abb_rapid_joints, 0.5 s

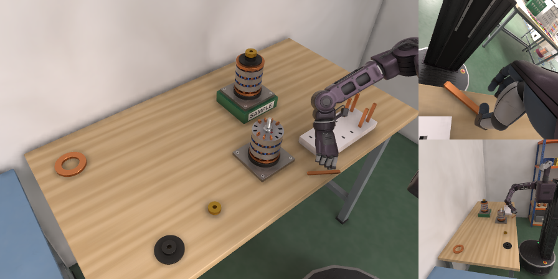R joints 81 27 -114 94 121 -62 -99, 363 -36 50, 0 0 -100, -87 50 0, 13, tips 14 21 91, 14 57 92, 5 37 63, -8 34 55, -18 33 51. Torso joints 719. Base. Camera 19 681 891, 56 -42 -72, -60 -80 0
MoveAbsJ [80.7,27.2,-113.9,93.5,120.7,-62.4,-99.4], vmax, fine, tool0;
g_MoveTo 13.2;
Set_thumb [13.6,20.9,90.6];
Set_index [14.2,56.8,91.7];
Set_middle [5.3,36.6,62.7];
Set_ring [-8.1,33.7,55.1];
Set_little [-18.0,32.7,50.6];
Set_torso [719.5];
Set_base [0.0,0.0,0.0];

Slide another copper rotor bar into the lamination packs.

MoveAbsJ [77.2,25.4,-114.7,89.6,119.4,-61.7,-102.2], vmax, fine, tool0;
g_MoveTo 11.0;
Set_thumb [14.8,22.8,90.4];
Set_index [14.5,56.0,91.1];
Set_middle [5.3,36.6,61.7];
Set_ring [-8.1,33.7,56.1];
Set_little [-18.0,32.6,49.4];
Set_torso [718.7];
Set_base [-0.1,0.1,0.0];
